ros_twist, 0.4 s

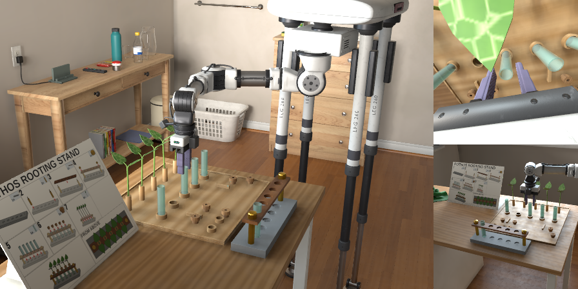R 758 -208 111, 1 0 -100, -99 -17 -1, 37. Base. Camera 2021 689 775, -80 -49 -35, -53 85 2

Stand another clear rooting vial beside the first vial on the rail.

twist: {linear: {x: 0.000, y: 0.000, z: 0.000}, angular: {x: 0.00, y: 0.00, z: 0.00}}
gripper: {position: 0.020}
cmd_vel: {linear: {x: 0.000, y: 0.000}, angular: {z: 0.000}}
